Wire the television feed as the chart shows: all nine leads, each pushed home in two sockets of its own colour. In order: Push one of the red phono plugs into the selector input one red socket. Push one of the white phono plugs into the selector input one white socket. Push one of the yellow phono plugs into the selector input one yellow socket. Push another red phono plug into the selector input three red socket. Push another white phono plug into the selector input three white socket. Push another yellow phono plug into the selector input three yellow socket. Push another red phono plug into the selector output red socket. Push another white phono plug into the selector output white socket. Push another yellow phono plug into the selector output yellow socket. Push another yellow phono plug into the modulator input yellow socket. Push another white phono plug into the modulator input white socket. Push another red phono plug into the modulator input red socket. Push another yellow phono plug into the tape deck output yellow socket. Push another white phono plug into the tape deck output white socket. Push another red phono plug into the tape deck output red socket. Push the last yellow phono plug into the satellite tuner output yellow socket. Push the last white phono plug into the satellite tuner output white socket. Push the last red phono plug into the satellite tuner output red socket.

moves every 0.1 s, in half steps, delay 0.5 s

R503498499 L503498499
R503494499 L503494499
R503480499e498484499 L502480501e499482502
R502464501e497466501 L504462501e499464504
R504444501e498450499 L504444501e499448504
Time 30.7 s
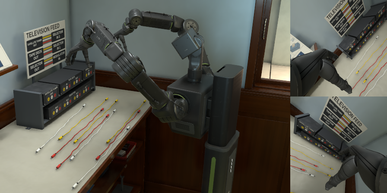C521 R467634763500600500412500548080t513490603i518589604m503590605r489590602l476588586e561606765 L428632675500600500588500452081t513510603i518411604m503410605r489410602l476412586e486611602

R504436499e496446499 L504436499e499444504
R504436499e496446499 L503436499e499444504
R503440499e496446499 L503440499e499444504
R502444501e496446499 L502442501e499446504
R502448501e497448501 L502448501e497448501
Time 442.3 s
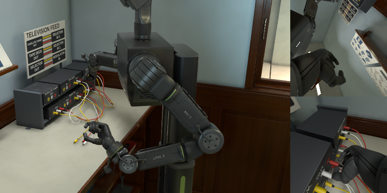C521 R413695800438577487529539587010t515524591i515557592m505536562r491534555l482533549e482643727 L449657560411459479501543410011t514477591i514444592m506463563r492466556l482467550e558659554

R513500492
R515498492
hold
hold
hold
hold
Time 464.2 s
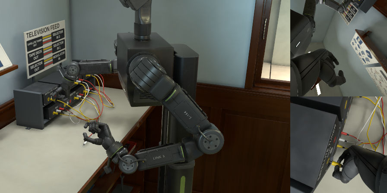C521 R386694717432550446523584550002t515528591i516547592m506537557r492535550l482534545e485644726 L448657559411459479501543410011t514477591i514444592m506463563r492466556l482467550e558660554

R499498497498498499500t501504498i501496498l500500501
R499496497499496497500t501507497i501493497m500500499r500500499l501500500
R496496499t501508496i501492496m500500498r500501498l500501499
R496498501
R491500501t501509496i502491495m500500498r500501498l500501498
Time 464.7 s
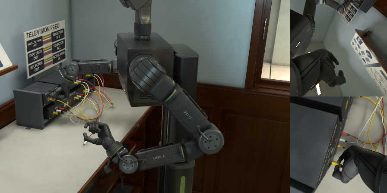C521 R385694717432550446523584550002t515528591i516547592m506537557r492535550l482534545e484644726 L449657559411459479501543410011t514477591i514444592m506463563r492466556l482467550e558660554

R491500501t501510495i502490494m500500498
R489498501t502512495i502489493r499501498
R490498499t502513494i502487492
R490498499t502514493i501485491m500501499
R494498498t502516491i502484489
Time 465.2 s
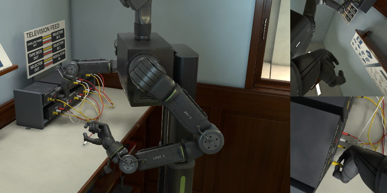C521 R385694717434551445523584550001t515528590i515546592m506537555r492535549l482535544e483644726 L449657559411459479501543410011t514477591i514444592m506463563r492466556l482467550e558660554

Rt503516491
hold
hold
R499498497t504519488i504481486
Rt503516491i503484489
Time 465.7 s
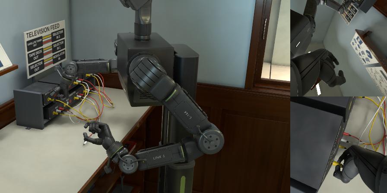C521 R383694718434551445523584550000t513529590i516547592m506538553r491536547l482535543e482644726 L449657560411459479501543410011t514477591i514444592m506463563r492466556l482467550e558660554

R501498498t501506497i501494497
Rt500499500i500501500
Rt500498500
Rt500498500i500502500
Rt500498500i500502500
Rt500495500i499507499m500499501r500499501l500500501
Ri499508499m500499504r500500503l500499503
Rt501497500i499505499m500500505r500499504
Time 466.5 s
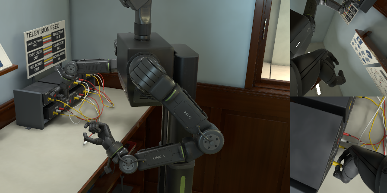C521 R384694718434551445523584550001t513529590i516547592m506538553r491536547l482535543e482644726 L449657559411459479501543410011t514477591i514444592m506463563r492466556l482467550e558660554

Rt501500500m500500505r501497504l501498503
R501498496m500500505r500498504l501499503
R509500492502502507500m500499504r500499504
R518500491504506512500m500499503l500499502
R525500489505508516500l500500501
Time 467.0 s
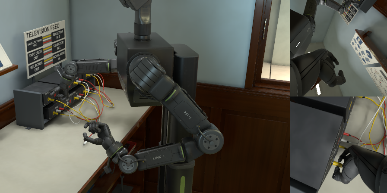C521 R383694718434551445523584550009t513524590i515554592m506537554r491536548l482535544e482644726 L448657559411459479501543410011t514477591i514444592m506463563r492466556l482467550e558660554

R527500490505510516500m500500501r500500501l500500501e548512489
R520500492r500500501e534508493
R510500495502504507500l500500501
hold
R501500498
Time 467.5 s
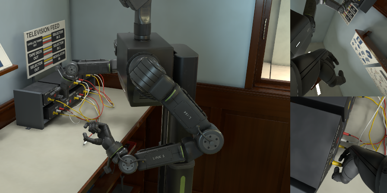C521 R384694717432549446521584550010t514524590i514556591m506537561r491534554l482533548e484645726 L448657559411459479501543410011t514477591i514444592m506463563r492466556l482467550e558660554

hold
Rt500502500i500498500
Rt500504500i500495500
hold
Ri500495500
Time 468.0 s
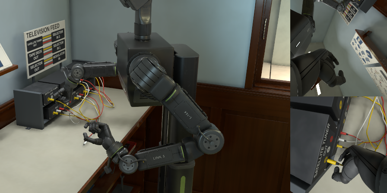C521 R387694716426545450517584552010t514524590i514556591m506537562r492534555l482533550e491647724 L449657559411459479501543410011t514477591i514444592m506463563r492466556l482467550e558660554

Rt500502500i500495500
Ri500495500
Rt500502500i500495500
Rt500503500i500495500
Rt500503500i500499500
Rt500504500i500501500
